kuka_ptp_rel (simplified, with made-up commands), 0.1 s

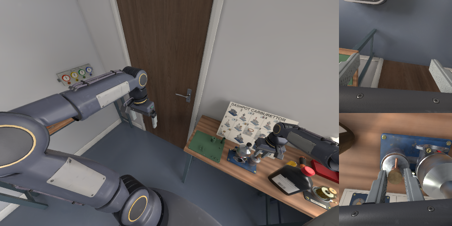R joints 15 43 13 77 -33 63 5, 558 -291 118, 0 0 -100, -10 99 0, 26. L joints -7 -7 -8 102 -21 86 1, 331 314 338, 0 0 -100, 0 100 0, 110. Torso joints 525. Base. Camera 47 37 742, 66 32 -68, 44 -90 0

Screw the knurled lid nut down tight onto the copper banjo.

R: PTP_REL {A1 0.39, A2 -0.52, A3 -0.04, A4 0.71, A5 0.05, A6 -0.32, A7 -0.24}
